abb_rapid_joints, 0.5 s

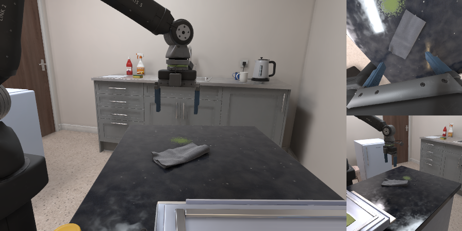R joints -35 27 91 0 62 -59, 435 287 173, 0 0 -100, 100 5 0, 110. Camera 578 -343 329, -23 94 -27, 97 24 2
MoveAbsJ [-34.6,26.8,90.8,0.1,62.1,-58.5], vmax, fine, tool0;
g_MoveTo 109.9;

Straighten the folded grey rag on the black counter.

MoveAbsJ [-38.9,23.9,99.5,-8.1,50.9,-46.1], vmax, fine, tool0;
g_MoveTo 69.9;
